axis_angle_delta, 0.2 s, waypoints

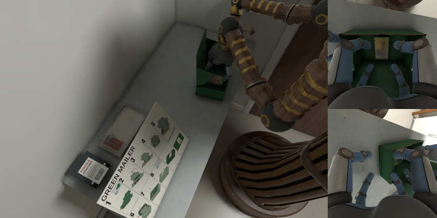R 605 45 69, -44 47 -77, 15 88 46, 88, tips 0 -54 179, 53 1 179, 0 54 179, -54 0 179. L 513 171 98, 2 1 -100, -100 4 -2, 93, tips 0 56 179, 56 0 179, 0 -56 179, -56 0 179. Base. Camera -21 723 972, 47 -19 -86, -48 -88 -7

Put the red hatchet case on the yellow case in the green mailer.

right position: -0.3 0.1 -0.9; rotation: -0.74 -0.67 -0.09 1.8; gripper: 8.4; thumb: 0.0 0.0 0.0; index: -1.0 -0.7 -0.2; middle: -0.5 -0.4 0.0; ring: 0.1 0.0 0.0
left position: -3.2 -0.4 2.3; rotation: 0.78 -0.63 -0.01 3.9; gripper: 9.3; thumb: 0.0 0.0 0.0; index: 0.0 0.0 0.0; middle: 0.0 0.0 0.0; ring: 0.0 0.0 0.0
